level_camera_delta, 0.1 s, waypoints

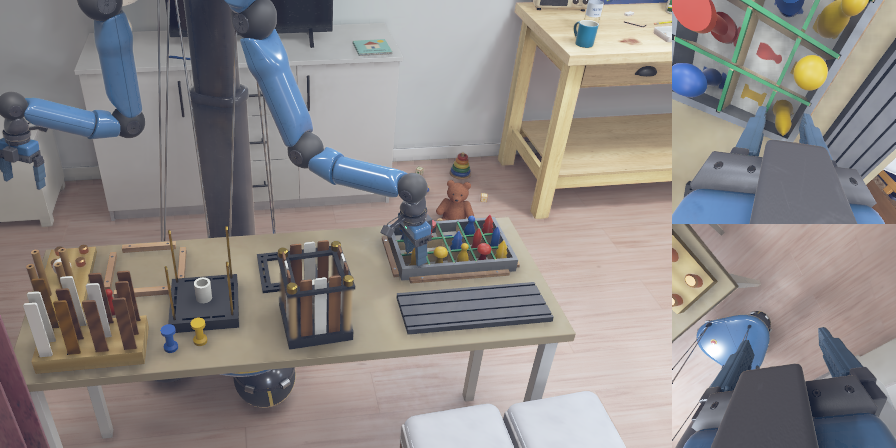R -860 1065 1643, -9 99 -6, -96 -7 28, 94. L 232 1165 1455, 13 99 6, 40 1 -91, 49. Base. Camera 1226, 1 59 81, 100 -1 0

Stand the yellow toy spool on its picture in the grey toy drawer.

R500500500 L498464498 B500500500
